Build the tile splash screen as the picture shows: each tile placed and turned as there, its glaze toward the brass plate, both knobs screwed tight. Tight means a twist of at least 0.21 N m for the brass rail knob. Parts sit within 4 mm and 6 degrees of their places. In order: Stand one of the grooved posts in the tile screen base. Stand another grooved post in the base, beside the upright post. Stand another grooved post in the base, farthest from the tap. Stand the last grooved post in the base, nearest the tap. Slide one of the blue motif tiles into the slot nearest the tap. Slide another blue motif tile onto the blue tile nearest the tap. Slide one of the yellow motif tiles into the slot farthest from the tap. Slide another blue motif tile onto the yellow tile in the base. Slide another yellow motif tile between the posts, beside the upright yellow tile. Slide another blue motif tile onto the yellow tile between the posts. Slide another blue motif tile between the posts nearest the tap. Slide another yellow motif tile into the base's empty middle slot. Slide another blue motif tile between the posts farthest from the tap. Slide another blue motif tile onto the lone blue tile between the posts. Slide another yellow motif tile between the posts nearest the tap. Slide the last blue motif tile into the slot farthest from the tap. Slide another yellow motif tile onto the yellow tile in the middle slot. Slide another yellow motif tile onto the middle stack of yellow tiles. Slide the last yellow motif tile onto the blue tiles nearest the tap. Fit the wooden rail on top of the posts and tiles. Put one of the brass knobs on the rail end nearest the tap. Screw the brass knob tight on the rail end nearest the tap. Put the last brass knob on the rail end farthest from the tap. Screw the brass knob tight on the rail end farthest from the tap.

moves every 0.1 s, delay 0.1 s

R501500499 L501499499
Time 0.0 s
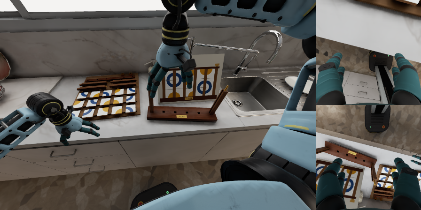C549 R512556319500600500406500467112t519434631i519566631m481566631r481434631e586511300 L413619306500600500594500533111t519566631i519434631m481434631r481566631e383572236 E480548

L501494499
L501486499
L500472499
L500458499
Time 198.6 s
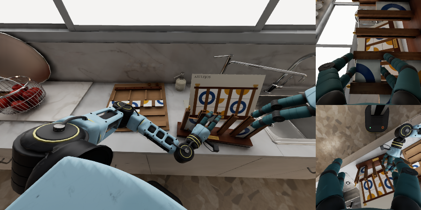C549 R579556278500600500415500553112t519434631i519566631m481566631r481434631e609511208 L567611320573499568501600500066t518541631i519459631m481464631r481535631e461594318 E532549

L498519499m500511498r500488498
L499512497m500510499r500489498
L498506494m500509499r500491498
L498504493m500508499r500492499
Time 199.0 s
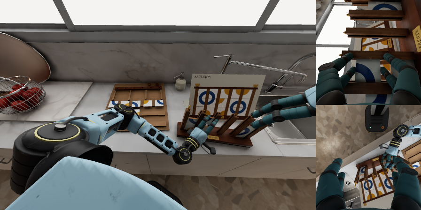C549 R579556278500600500415500553112t519434631i519566631m481566631r481434631e609511208 L567617319573499568501600500066t518541631i519459631m481464631r481535631e462596316 E532549

L497503491m500507499r500493499
L497503490m500506500r500494499
L497503487m500505500r500495500
L496501483m500505500r500496500
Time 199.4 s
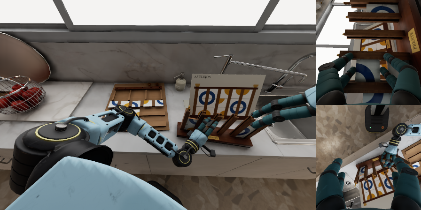C549 R579556278500600500415500553112t519434631i519566631m481566631r481434631e609511208 L567618317573500568501600500066t518541631i519459631m481464631r481535631e462597315 E532549

L496498479500500500500m500498500r500503500
L496497482m500493500r500508500e504502498
Lm500492500r500509500e503500500
Lm500494500
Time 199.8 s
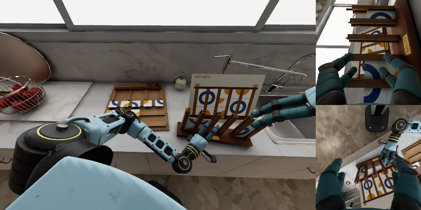C549 R579556278500600500415500553112t519434631i519566631m481566631r481434631e609511209 L566618311573500568500600500066t518541631i519459631m481463631r481536631e463599314 E532549

L499499499
L499499500500500500500m500498500
hold
L495500499499499501500
L485503498495497502500
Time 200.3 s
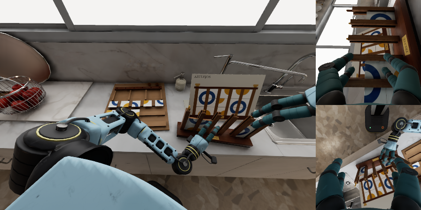C549 R579556278500600500415500553112t519434631i519566631m481566631r481434631e609511208 L566618311574500568500600500066t518541631i519459631m481459631r481541631e463599314 E532549

L473507494491495505500
L460511487486491508500
L449514482482487511500e478511491
L439516481477482513500e476513488
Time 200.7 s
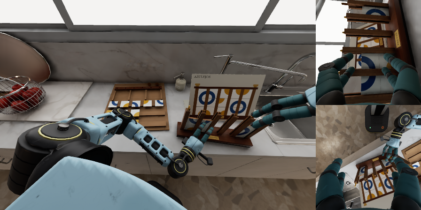C549 R579556278500600500415500553112t519434631i519566631m481566631r481434631e609511208 L557620309569511571495599489066t518541631i519459631m481459631r481541631e459600313 E532549

L432515488473478513500e472511488
L430514501469476512500e465506491
L431511519467475509500e456496498
L436507539465476505500e445482506
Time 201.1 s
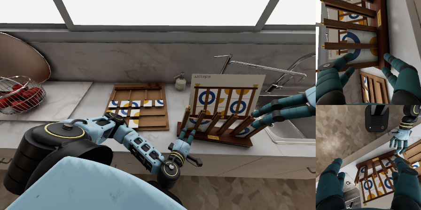C549 R579556278500600500415500553112t519434631i519566631m481566631r481434631e609511209 L537626307549542576487590459066t518541631i519459631m481459631r481541631e450603310 E532549

L442503557465479501500e437466512
L451498569466483496500e433452514
L459495577468487493500e435442513
L468493581470491490500e443439508
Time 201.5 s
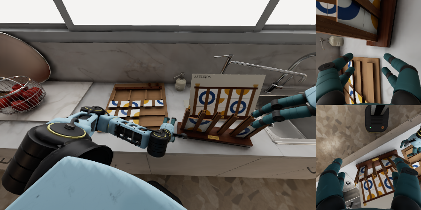C549 R579556278500600500415500553112t519434631i519566631m481566631r481434631e609511209 L521628321533567566496571430066t518541631i519459631m481459631r481541631e431595313 E532549

L474492584471495488500
L479491586472498486500
L482492587472501484500
L486493586474504482500
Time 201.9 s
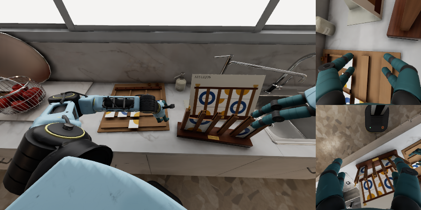C549 R579556278500600500415500553112t519434631i519566631m481566631r481434631e610511208 L511628349538583540509540409066t518541631i519459631m481459631r481541631e416577315 E532549

L489496581476506482500
L492501570479507483500
L495507554482507485500
L498513536485506489500
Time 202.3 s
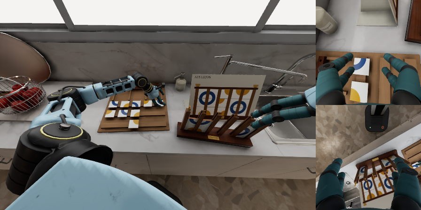C549 R579556278500600500415500553112t519434631i519566631m481566631r481434631e610511208 L508627374554583515508512401066t518541631i519459631m481459631r481541631e417574317 E532549

L499515520489505493500
L500512508
hold
hold
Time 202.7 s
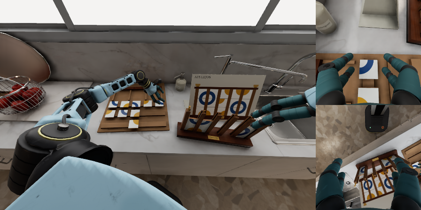C549 R579556278500600500415500553112t519434631i519566631m481566631r481434631e610511208 L508631381561579502503500400066t518541631i519459631m481459631r481541631e426579320 E532549

hold
hold
hold
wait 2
L501499498
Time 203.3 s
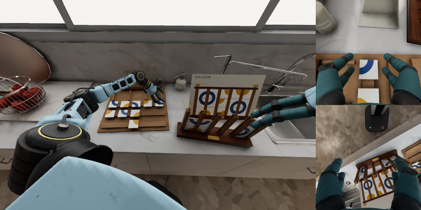C549 R579556278500600500415500553112t519434631i519566631m481566631r481434631e610511208 L508631381561579502503500400066t518541631i519459631m481459631r481541631e427579320 E532549

hold
L501499498
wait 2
L501507498500500499500
L501515498
L501523498
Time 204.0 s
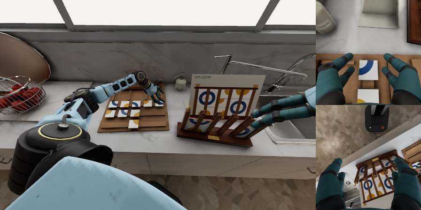C549 R579556278500600500415500553112t519434631i519566631m481566631r481434631e610511208 L508632381561579501503500400066t518541631i519459631m481459631r481541631e427580320 E532549

L500526499
L500523498501500500500
L499519498
L499511498
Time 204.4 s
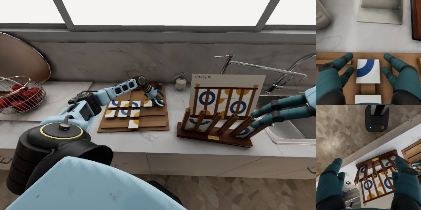C549 R579556278500600500415500553112t519434631i519566631m481566631r481434631e610511208 L509640381562579501503500400066t518541631i519459631m481459631r481541631e429583320 E532549

hold
hold
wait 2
Lt500495500i500505500m500505500r500494500
hold
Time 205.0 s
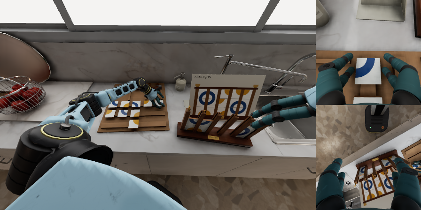C549 R579556278500600500415500553112t519434631i519566631m481566631r481434631e610511208 L508642381562579502503500400066t518541631i519459631m481459631r481541631e429584319 E532549

Lt500495500i500505500m500505500
Lt500496500i500505500m500505500r500496500
Lt500493499i500511499m500512499r500489499
Lt500484497i500525494m500527494r500474494
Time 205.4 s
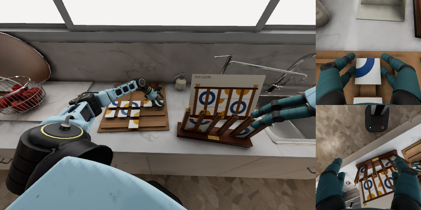C549 R579556278500600500415500553112t519434631i519566631m481566631r481434631e610511208 L508642381562579502503500400056t518536631i519464631m481463631r481537631e429584319 E532549

Lt500477494i500535488m500538488r500462488
Lt500504501i500493501m500503500r500498500
Li500482504
Lr500498500
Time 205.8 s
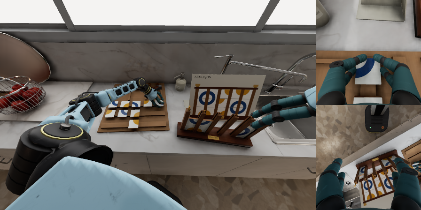C549 R579556278500600500415500553112t519434631i519566631m481566631r481434631e610511208 L508642381562579502503500400013t518519628i519489625m481465631r481535631e429584319 E532549

Lm500504500r500496500
Lm500505500r500495500
L500496499m500506500
L500491499r500494500
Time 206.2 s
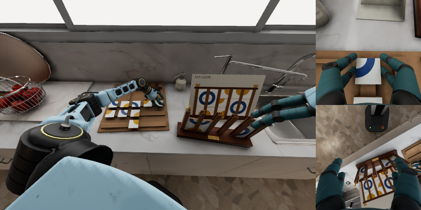C549 R579556278500600500415500553112t519434631i519566631m481566631r481434631e610511208 L508642381562579502503500400049t518533631i519467631m481464631r481536631e429584319 E532549

L500484499m500507500
L500477499r500493499
L500478499m500507499r500492499
L500484499m500508499
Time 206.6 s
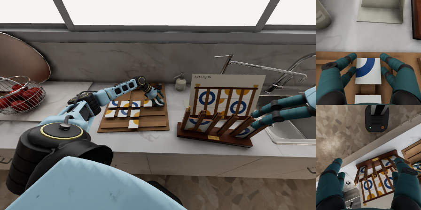C549 R579556278500600500415500553112t519434631i519566631m481566631r481434631e610511208 L508639381562579502503500400050t518533631i519467631m481464632r481536631e428582320 E532549

Lr500491499
hold
Lm500509498
Lm500510498r500490499
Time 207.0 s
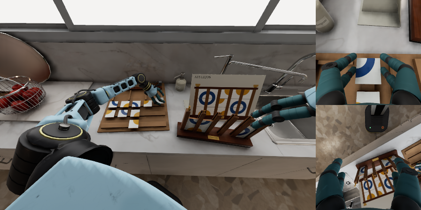C549 R579556278500600500415500553112t519434631i519566631m481566631r481434631e610511208 L509635381562579502503500400050t518533631i519467631m481464632r481536631e427581320 E532549

L500498496
L502495486501500501500m500510499r500489499
L504491473502501503500m500511499
L504488456503502506500r500488499
